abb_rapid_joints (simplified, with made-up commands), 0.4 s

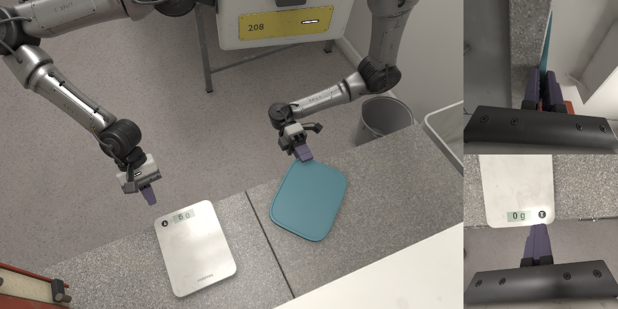R joints 12 85 -54 130 25 -35 -129, 356 -367 985, 53 20 -82, 36 -93 0, 0. L joints -4 20 -81 96 -89 -97 14, 235 75 875, 96 28 0, 0 0 100, 9. Torso joints 488. Base. Camera 700 -162 1760, -50 1 -87, 10 99 -4
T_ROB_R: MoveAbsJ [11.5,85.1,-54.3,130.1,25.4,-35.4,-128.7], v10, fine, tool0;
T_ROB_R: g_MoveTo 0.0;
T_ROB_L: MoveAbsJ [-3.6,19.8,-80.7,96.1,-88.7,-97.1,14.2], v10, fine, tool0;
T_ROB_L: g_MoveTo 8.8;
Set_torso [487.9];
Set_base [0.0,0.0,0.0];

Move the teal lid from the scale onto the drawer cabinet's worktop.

T_ROB_R: g_MoveTo 0.3;
T_ROB_L: g_MoveTo 35.8;
Set_base [0.0,-0.1,0.0];
